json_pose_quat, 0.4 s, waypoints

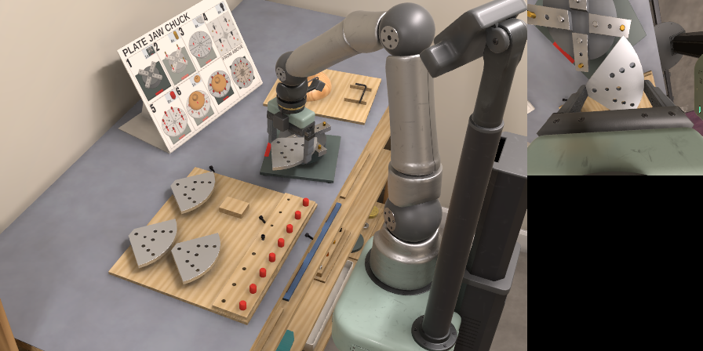R 386 -178 120, 0 0 -100, -95 32 0, 102. Base. Camera -130 1112 1205, 32 -70 -65, -91 -42 0
{"arm": {"position": [0.386, -0.178, 0.120], "rotation": [0.002, -0.583, 0.812, 0.001], "gripper": 0.102}, "base": [0.000, 0.000, 0.000]}

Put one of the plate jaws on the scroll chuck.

{"arm": {"position": [0.347, -0.255, 0.120], "rotation": [0.000, -0.504, 0.864, -0.002], "gripper": 0.092}}
